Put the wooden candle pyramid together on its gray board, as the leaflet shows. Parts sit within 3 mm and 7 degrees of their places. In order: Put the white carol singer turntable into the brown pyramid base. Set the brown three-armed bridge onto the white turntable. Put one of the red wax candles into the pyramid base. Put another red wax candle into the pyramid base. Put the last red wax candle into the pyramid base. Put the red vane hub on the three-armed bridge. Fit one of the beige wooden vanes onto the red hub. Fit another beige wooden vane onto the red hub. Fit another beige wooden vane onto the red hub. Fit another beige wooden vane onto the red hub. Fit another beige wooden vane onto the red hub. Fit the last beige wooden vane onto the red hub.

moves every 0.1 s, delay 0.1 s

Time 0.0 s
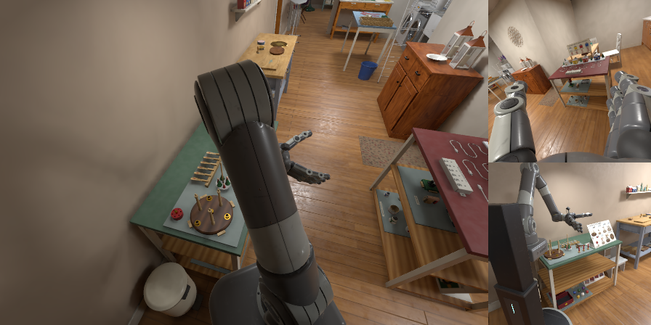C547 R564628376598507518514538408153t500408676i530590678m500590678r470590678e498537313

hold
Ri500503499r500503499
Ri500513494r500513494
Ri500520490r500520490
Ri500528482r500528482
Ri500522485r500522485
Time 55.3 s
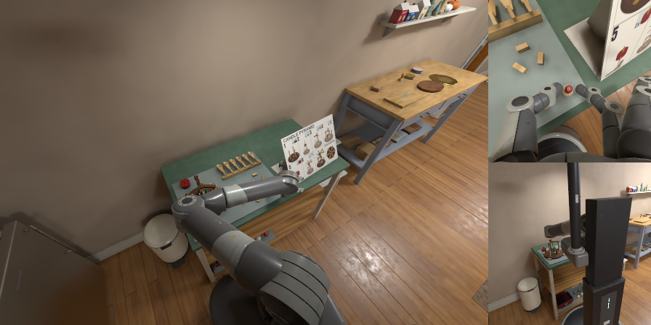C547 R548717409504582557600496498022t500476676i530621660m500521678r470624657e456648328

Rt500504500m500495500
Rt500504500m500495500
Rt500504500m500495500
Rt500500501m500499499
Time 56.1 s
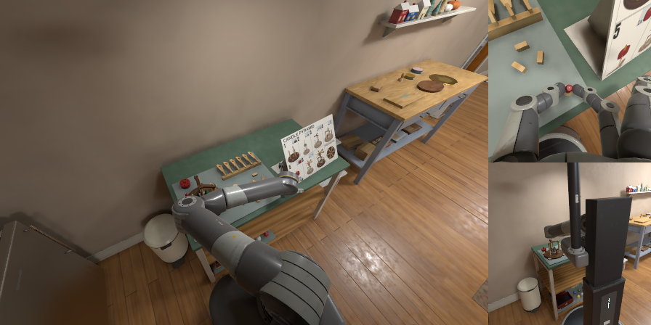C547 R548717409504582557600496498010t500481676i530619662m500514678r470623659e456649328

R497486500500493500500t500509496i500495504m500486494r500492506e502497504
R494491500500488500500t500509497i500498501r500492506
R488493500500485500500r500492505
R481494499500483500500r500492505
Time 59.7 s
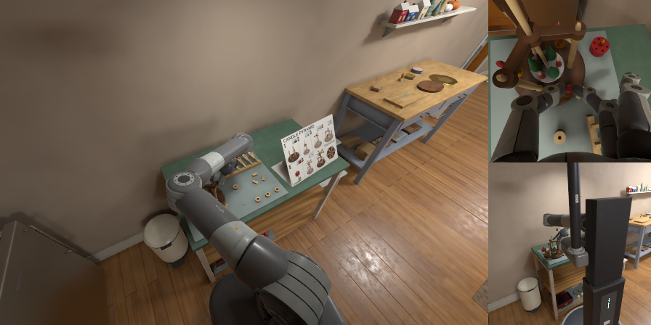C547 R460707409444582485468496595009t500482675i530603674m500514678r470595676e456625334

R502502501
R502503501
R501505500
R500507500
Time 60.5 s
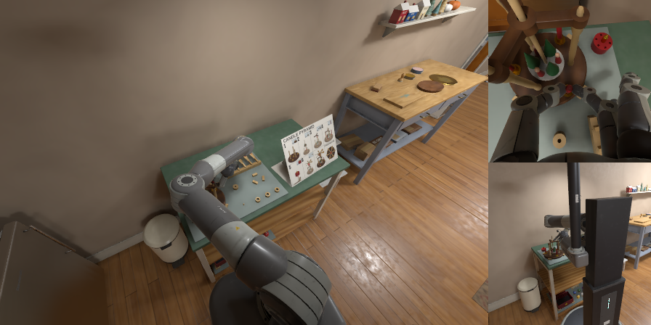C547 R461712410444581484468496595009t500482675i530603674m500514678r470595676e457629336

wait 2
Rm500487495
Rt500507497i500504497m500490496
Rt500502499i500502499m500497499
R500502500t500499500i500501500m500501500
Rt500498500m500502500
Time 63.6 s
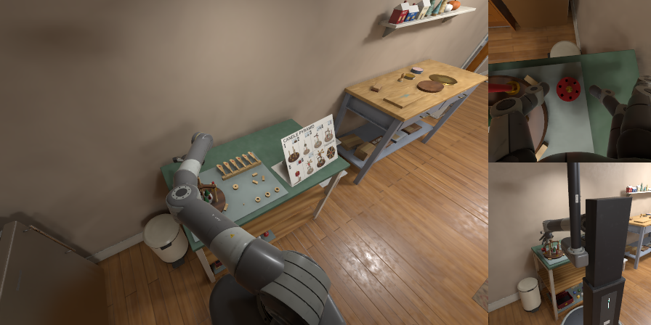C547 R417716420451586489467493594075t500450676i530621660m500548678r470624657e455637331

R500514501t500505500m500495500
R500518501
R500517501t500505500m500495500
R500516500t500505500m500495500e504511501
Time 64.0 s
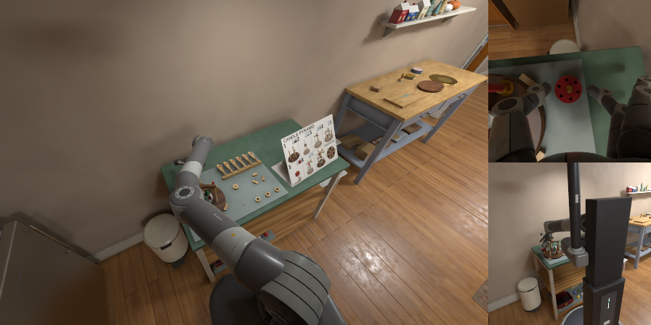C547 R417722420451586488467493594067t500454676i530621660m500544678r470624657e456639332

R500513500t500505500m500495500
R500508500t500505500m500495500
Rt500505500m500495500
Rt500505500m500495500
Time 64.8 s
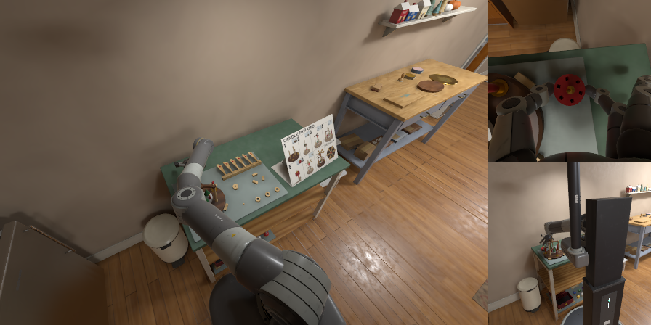C547 R417723420451586489467493594054t500460676i530620661m500537678r470623658e457641332

R502459497500506500500t500511498i500492506m500485497r500492506e483482484
R504454495500510500500i500492506m500485497r500492506e480479480
R507454493500514500500i500494505r500492506e478478476
R508457491499516500500i500494504r500492505e479480472
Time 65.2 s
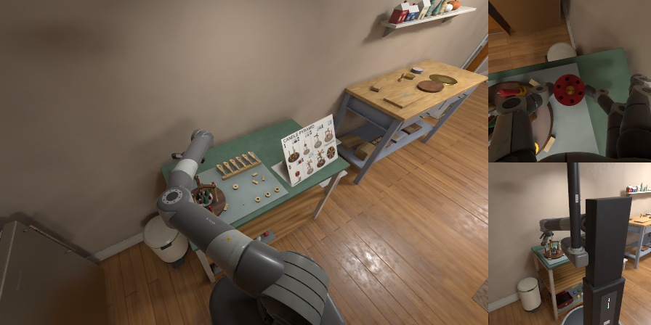C547 R419703419449586498482492598053t500460676i530611668m500536678r470613667e447631322

R509462490499517499500i500496502r500492505e482484474
R510466489499517499500i500498501r500492505e484486474
R511468488499517500500r500492505e485488472
R513469484499517500500r500492504
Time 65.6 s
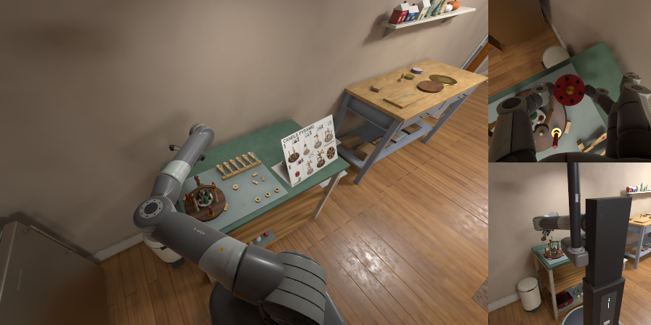C547 R423687414450586511508493599053t500460676i530603673m500536678r470603672e439625310

R515469481499517499500
R519470477500517499500
R523472473500516500500r500497501e489493465
R527475469499516500500e490494464
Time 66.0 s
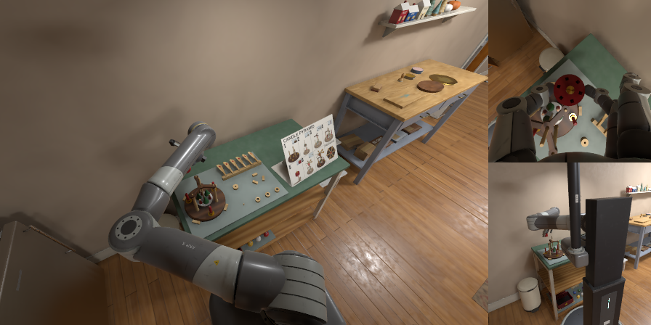C547 R430675406454586522531492595053t500460676i530603673m500536678r470597675e435621298

R530480469499517499500e492494465
R531485472499517499500e495498470
R529490478499516499500e497504476
R523497485499516500500e498513480
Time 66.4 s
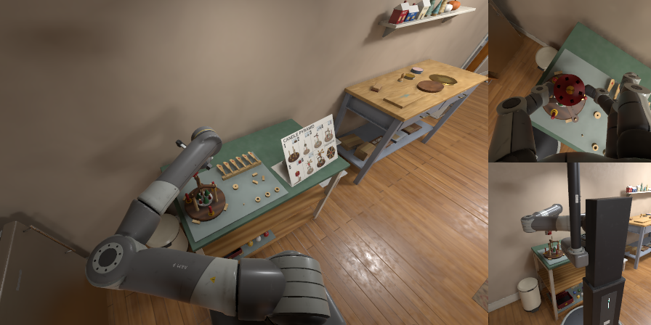C547 R444667393461586533554493584053t500460676i530603673m500536678r470596676e431619283

R515502491499515500500
R507507495499511499500
R503508499500507499500
R501507500
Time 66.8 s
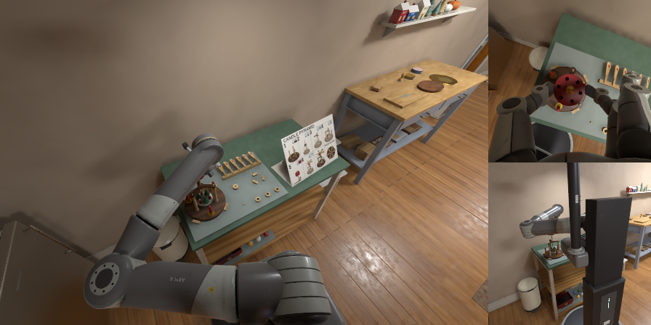C547 R449668390468586539570493571053t500460676i530603673m500536678r470596676e431626275

R500504500
hold
hold
hold
R500501500499500501500
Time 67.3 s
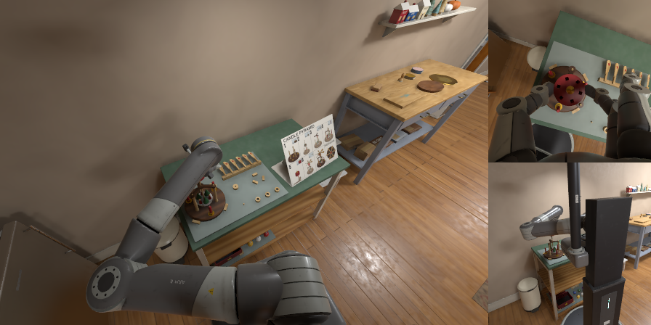C547 R449670390469586540570493571053t500460676i530603673m500536678r470596676e431628274

R500502500
R501503500499500501500
R501504499
R500505500
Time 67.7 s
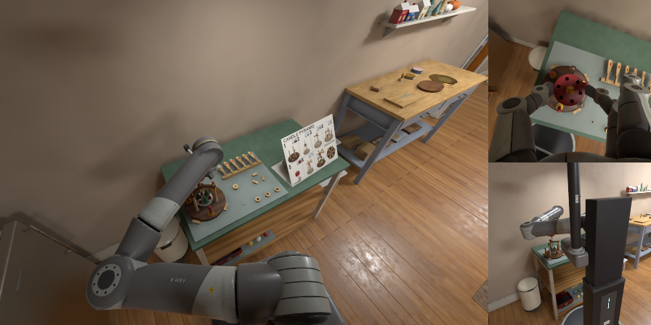C547 R450671390468586539571495571053t500460676i530603673m500536678r470596676e431628275

R500506500
R500507500
R500509500
R500509500e501512498
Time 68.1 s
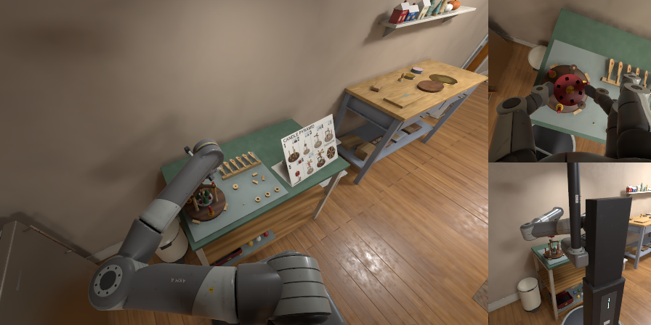C547 R449674390468586539571495571053t500460676i530603673m500536678r470596676e431630274

R500508500
R501505500
hold
hold
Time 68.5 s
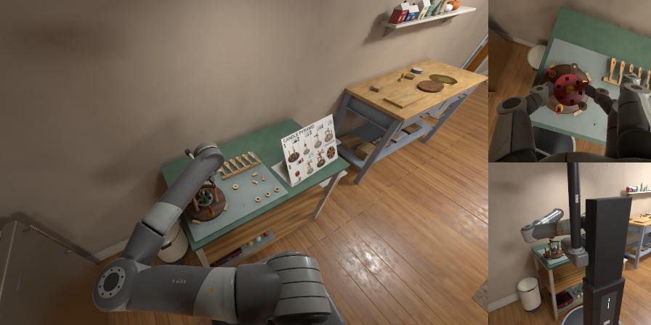C547 R449677390468586539571495571053t500461676i530603673m500536678r470596676e431633274

hold
R500501500t500505499i500503499m500492499
R500502500t500499500i500501500m500499500
Rt500498500m500501500
R500499500t500497500m500503500
R500489500t500496500m500504500
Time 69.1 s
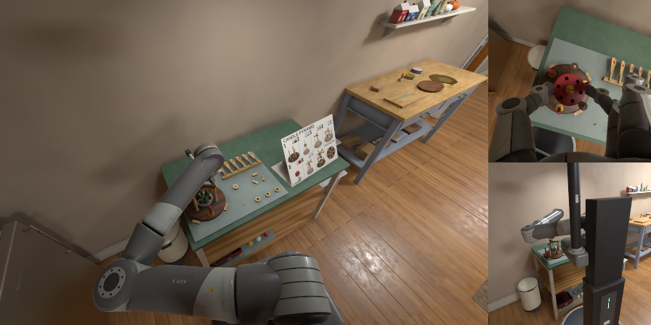C547 R449677390468586539571495571056t500459676i530604673m500538678r470596676e431633274

R500478500t500493500i500506496m500507500r500508496
R501475500t500495500i500508495r500518490
R501479500i500515489r500520488
R500488500i500511492r500518488
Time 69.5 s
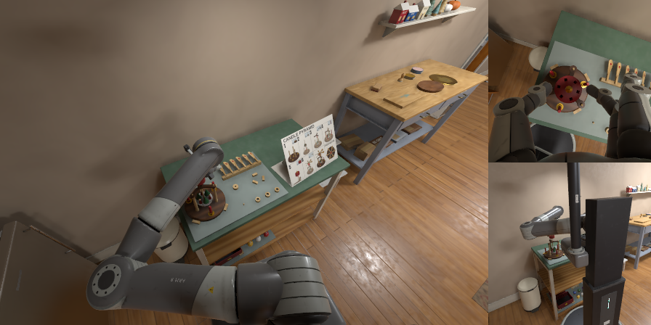C547 R450668390468586539571495571067t500454676i530607671m500544678r470607670e430625275

Ri500514489r500513490
Ri500513490r500509493
hold
R500499501t500504500i500507494m500496500r500503497
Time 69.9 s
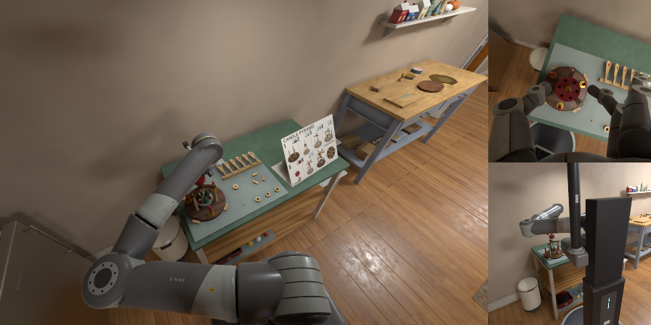C547 R449666390468586539571495571069t500453676i530617663m500545678r470621660e431624275

R498493506500501500500t500512500m500488500e501501507
R495486512m500488500r500501499
R490474512500501499500t500512500m500488500
R485462510500502500500t500512500m500488500
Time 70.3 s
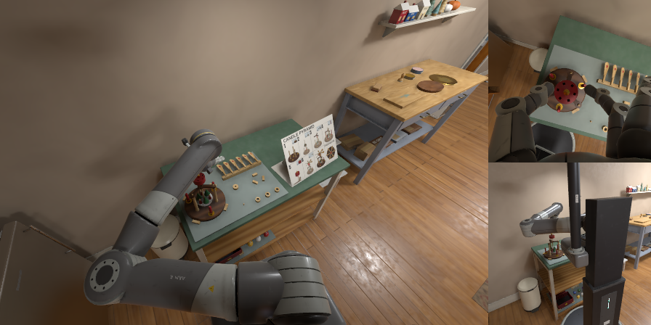C547 R448663392468586539571495570053t500461676i530625657m500536678r470624657e431624277

R482456508500503500500t500512500m500489500
R482456509t500503499m500495499r500499501e501481506
R483462512500502500500t500502500m500497500r500500501
R486472515500503500500t500502499m500497499
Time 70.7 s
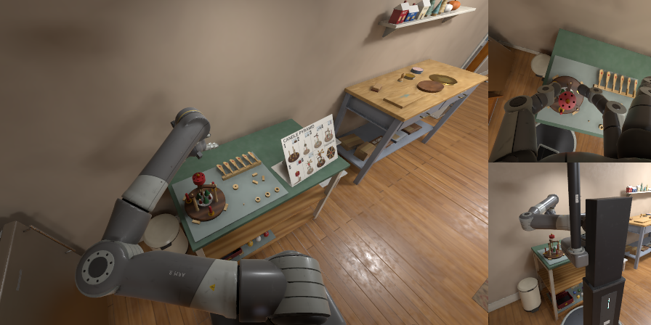C547 R441645396470587540573494568029t500472676i530625657m500524678r470625657e431614280

R491490517500503500500t500506499i500498502m500492498r500496503
R497508519500503500500t500500501i500500499m500499500r500499500
R503525522500503500500t500503500i500499501m500495499r500500499
R509536523500503500500t500501501i500501499m500503502r500505495e502528518
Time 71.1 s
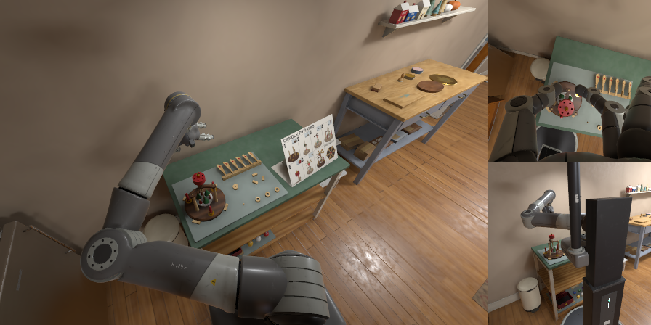C547 R437640404473587540577494564022t500475675i530623658m500520677r470620661e432612286

R513543522t500503499i500502498m500497499r500505496
R514544520501502501500t500501500i500503497m500503501e505532516
R515544519501503500500i500503497e506533514
R516544518i500504496r500504496e507531513
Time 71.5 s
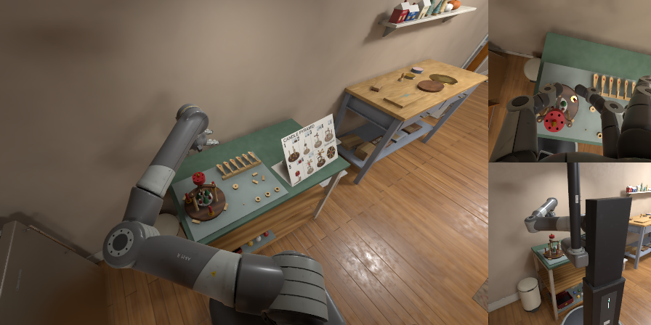C547 R442657414474588541579495561020t500476675i530621660m500519677r470621660e434624294

R518544518501502500500e508528514
R520544518500503500500e509527514
R521543518500503500500i500505496r500504496e511528515
R523542518501503500500r500503497e512527514
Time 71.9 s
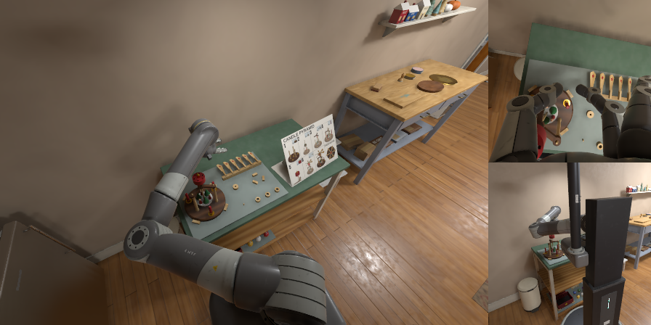C547 R449677422476588541581494558023t500476675i530621660m500522678r470621660e437636301

R526540518501504500500i500503497e509514514
R527538518500505500500e507504514
R529537518500505500500r500503497e510509516
R529537517501505499500e512515515
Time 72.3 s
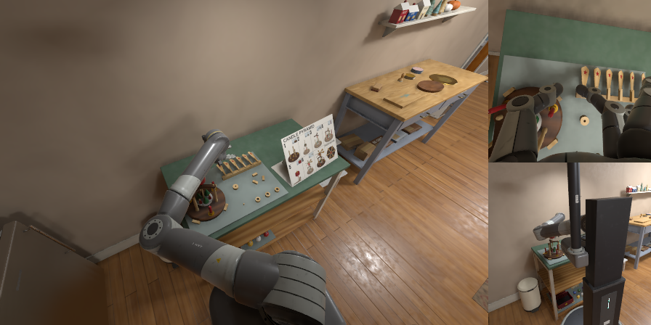C547 R460695430479588542584495554023t500476675i530625657m500522678r470620661e442643308

R525539513501504499500e509507513
R518539509500503500500r500503497e507504510
R511532504e504502506
R505523501501501499500r500503497e500497502
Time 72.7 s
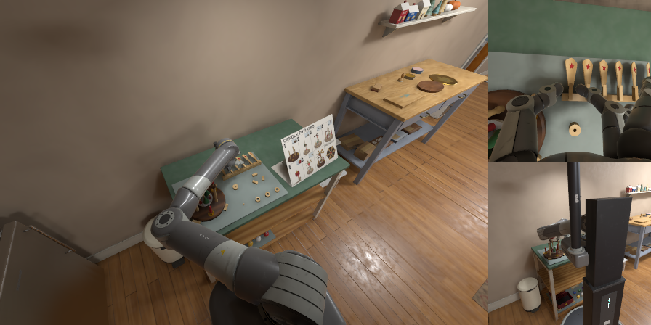C547 R470712436482588543587494549023t500476675i530625657m500522678r470619662e446647315

R501511500r500503497e498494500
R500503499r500503497e499498499
R500500499500501500500
R500500500
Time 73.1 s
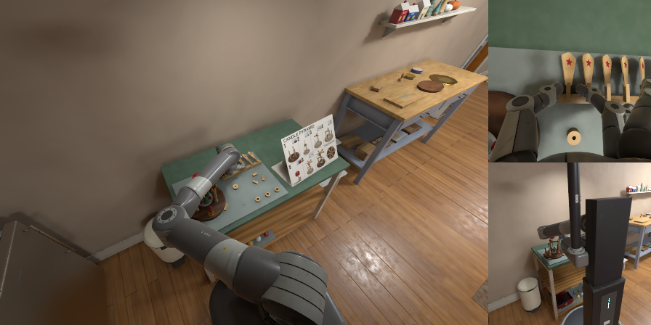C547 R472718437482588544587494548023t500476675i530625657m500522678r470617664e446645316

hold
R501501500t500503500m500496500r500509492
R501506500t500504500m500495500
R500511500
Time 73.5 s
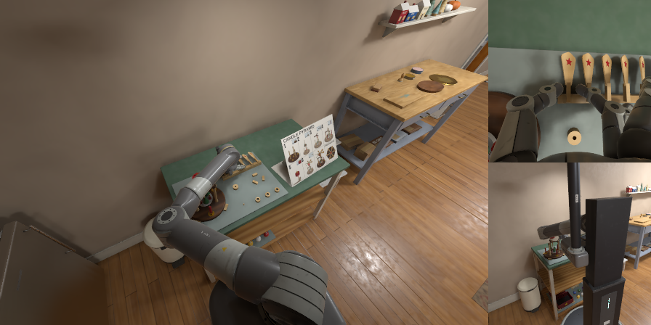C547 R472719437483588544588494548023t500476675i530625657m500522678r470616664e446646316

R500512501t500504500m500495500
R500510501t500504500m500495500
R500506500t500504500m500495500
Rt500504500m500495500
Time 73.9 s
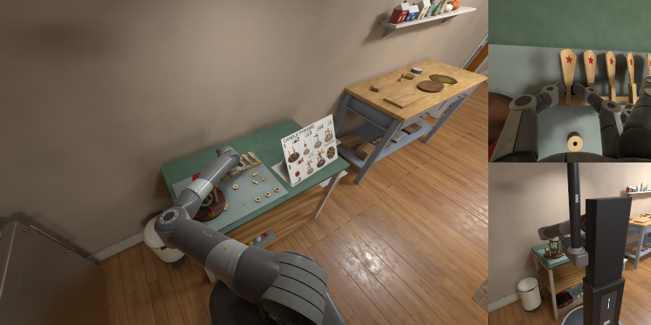C547 R472724437483588544588494547012t500481675i530625657m500516678r470620661e447648316

Rt500504500m500495500
Rt500501500m500498499
Rt500503499i500497503m500494497r500503497
R500499500t500505497i500493506m500490495r500498501
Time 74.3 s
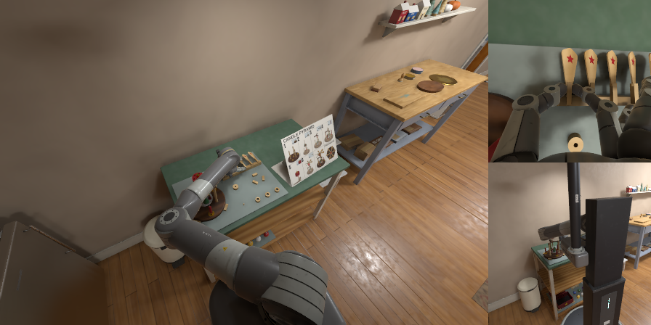C547 R472724437483588544588494547007t500483676i530625657m500513679r470620661e447648316

R500491500t500506497m500489495r500494504
R500483500500499500500t500507498i500492506m500489496r500493505e497493500
R499479498500495501500i500492506r500496503e498492501
R499478496500491501500i500492506r500499501
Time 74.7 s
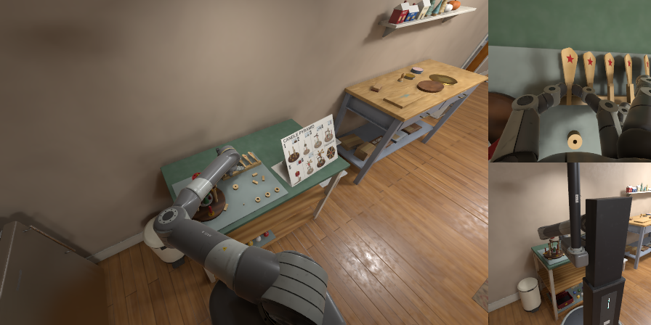C547 R471720437482588544588494548005t500484675i530618662m500512677r470610669e447646316

R496474493500487500500t500507497i500492505m500488495r500501499
R493471489500484500500t500508497i500492505m500487495r500501499
R490468486500483501500t500508496i500492505m500486494e496477503
R490468484499483501500i500492505r500497502e496476502
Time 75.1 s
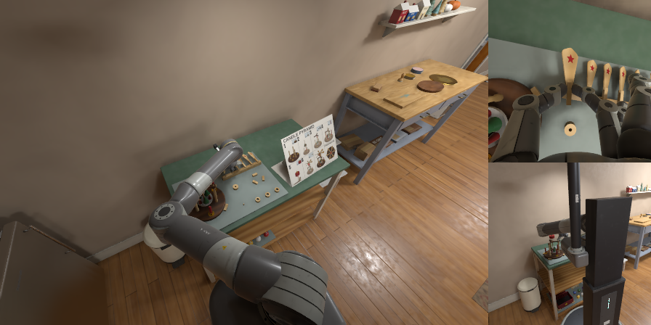C547 R469707433472588540575494566004t500484675i530607670m500512678r470608670e444636317

R489468484499483501500i500492505r500495503e497473503
R487468484499482501500e497473501
R486468483499482501500
R485469483499482501500
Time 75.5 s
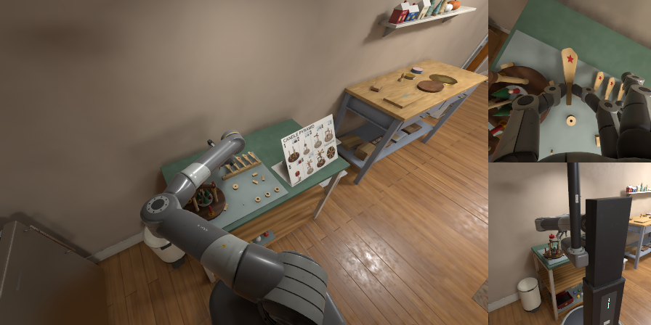C547 R464694426463587532558494581004t500484675i530599675m500511678r470604673e443628317

R484470483499482501500t500508497r500498501
R483471482499482500500
R482472481499482500500e500469496
R481473481499482501500e501471496
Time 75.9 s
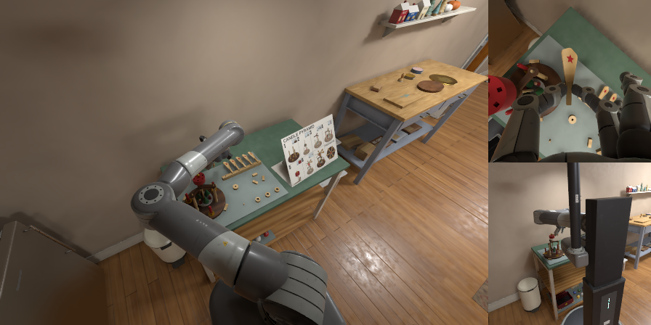C547 R457681418455587522534495594004t500484675i530598675m500511678r470602673e442613316

R480474480499482501500i500500499r500498501
R480475478499482500500
R481478474499482500500
R481481471500482501500i500497501
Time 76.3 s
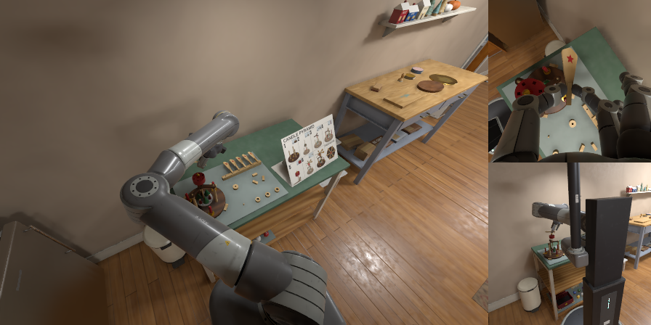C547 R448670409451586509508495600004t500484675i530597675m500511678r470601674e442600313

R484486466500482501500e500474484
R488492463499482500500e501477485
R493499467499482500500e504479491
R496504475499482501500e506482498
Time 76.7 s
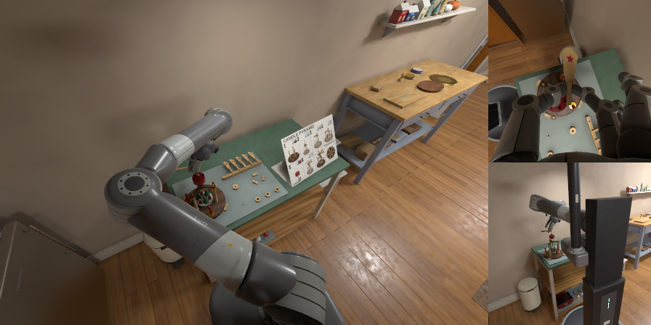C547 R442663394449586496482494598004t500484675i530595676m500511678r470600674e443588306

R499506485499483501500e508486506
R500506492499484500500e509491511
R500507496499488500500
R500507499500493500500
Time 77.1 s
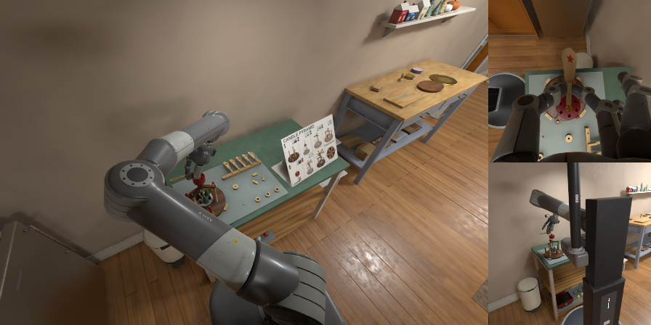C547 R441666386451585483457494590004t500484675i530595676m500511678r470600674e445582307

R500506500500497500500t500507498m500488495r500499500
R500504499t500504499m500492497
Rt500503499i500503499m500494498
Ri500505498
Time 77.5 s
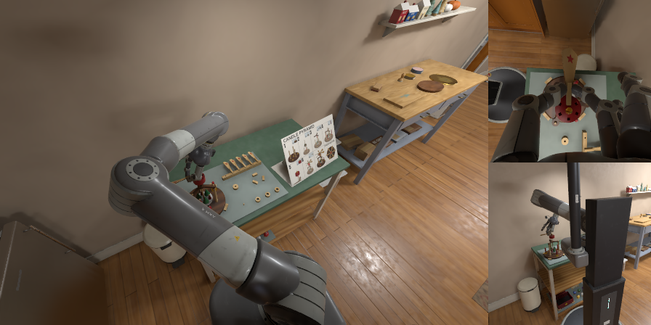C547 R441668385452585479451494587004t500484675i530595676m500511678r470599675e446582309

Ri500505497r500502499
Ri500504498
Ri500503498r500503498
R500500500501498500500
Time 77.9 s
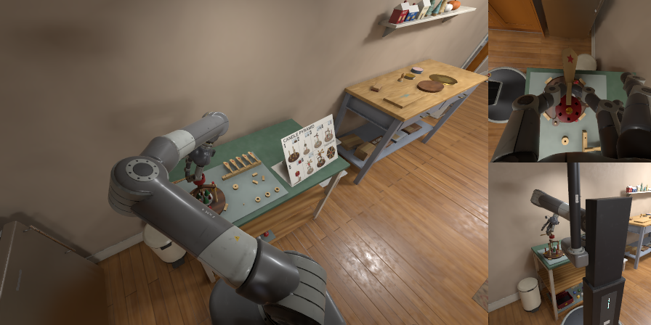C547 R441668385452585479452494587005t500484676i530600673m500512678r470600674e446582309

R499501500503497500500
R498501500503497500500
R498500499503497500500
R499501499
